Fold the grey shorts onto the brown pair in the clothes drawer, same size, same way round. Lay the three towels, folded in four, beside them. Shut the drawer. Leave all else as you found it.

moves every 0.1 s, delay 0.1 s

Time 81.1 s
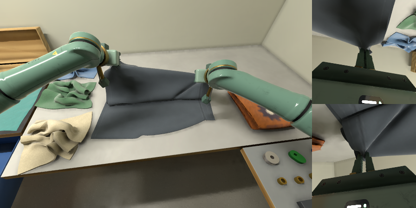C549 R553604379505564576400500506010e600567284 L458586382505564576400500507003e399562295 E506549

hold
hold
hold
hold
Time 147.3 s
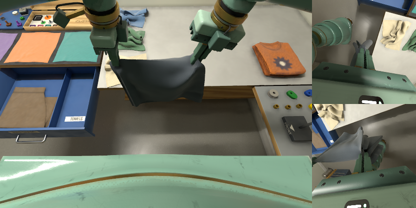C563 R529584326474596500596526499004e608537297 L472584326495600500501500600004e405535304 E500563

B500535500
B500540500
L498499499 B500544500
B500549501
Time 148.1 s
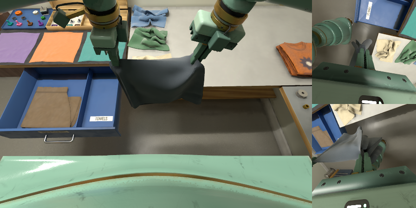C563 R529584326474596500596526499004e607537297 L472584326495600500501500600004e403535304 E500563

B500560501
B500561501
B500560500
B500560500
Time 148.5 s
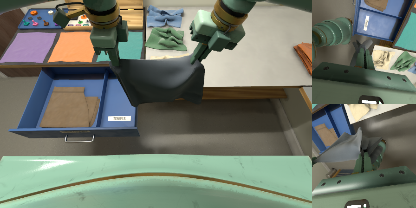C563 R529584326474597500597526499004e607537297 L472584326495600500501500600004e404535304 E500563

B500560500
B500557500
B500555500
B500552500
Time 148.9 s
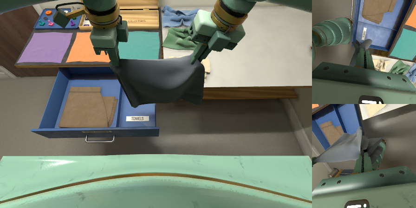C563 R529584326474597500597526499004e607537297 L472584326495600500501500600004e404535304 E500563

B500548501
B500544501
B500541500
B500535500
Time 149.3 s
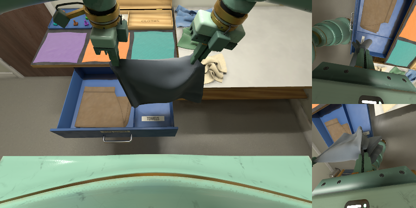C563 R529584326474597500597526499004e608537297 L472584326495600500501500600004e405535304 E500563

B500531500
B500525500
B500519500
B500513500
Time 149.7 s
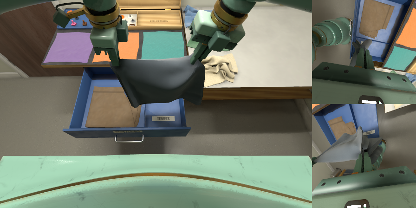C563 R529584326474597500597526499004e609537297 L472584326495600500501500600004e406535304 E500563

B500508500
B501505500
B502510500
B505522500
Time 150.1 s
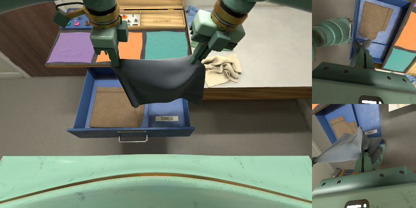C563 R529584326474596500596526499004e609537297 L472584326495600500501500600004e405535305 E500563

B507534500
B509543500
B511552499
B512557499
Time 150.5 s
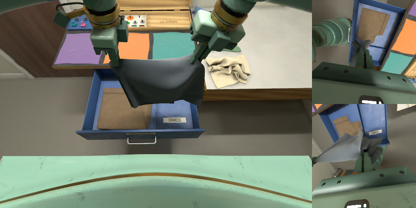C563 R529584326474596500596526499004e607537297 L472584326495600500501500600004e404535305 E500563

B513560499
B512559500
B511557500
B511550499
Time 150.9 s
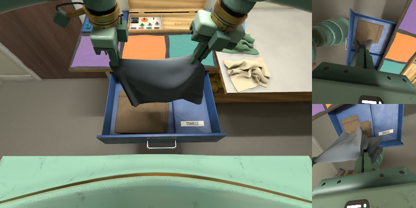C563 R529584326474597500597526499004e608537297 L472584326495600500501500600004e404535305 E500563

B509543499
B506532500
B504521500
hold
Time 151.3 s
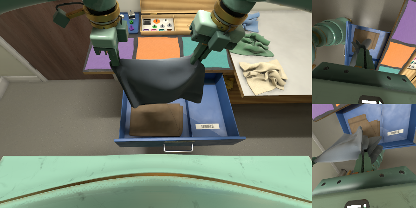C563 R530584326474597500597526499004e610537296 L472584326495600500501500600004e407535304 E500563

hold
R503500499
hold
hold
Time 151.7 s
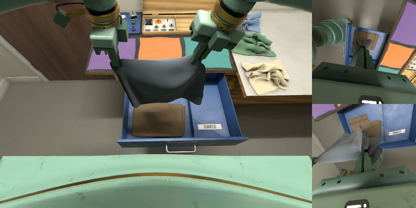C563 R529585326474596500596526499004e609537297 L472584326495600500501500600004e406535304 E500563

hold
hold
hold
hold
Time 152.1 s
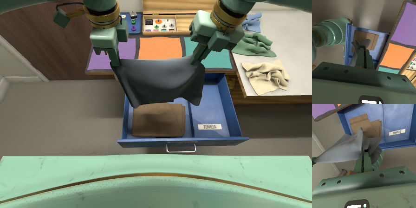C563 R529585326474597500597526499004e610537297 L472584326495600500501500600004e406535304 E500563

hold
hold
hold
hold
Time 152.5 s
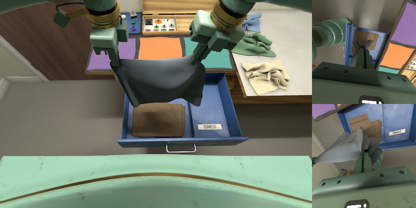C563 R529585326474597500597526499004e610537297 L472584326495600500501500600004e407535304 E500563

hold
hold
hold
hold
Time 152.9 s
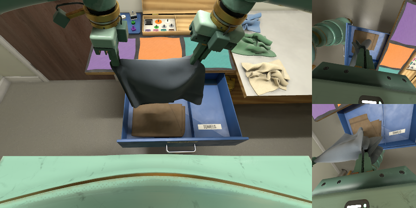C563 R529585326474597500597526499004e610537297 L472584326495600500501500600004e407535304 E500563

hold
hold
hold
hold
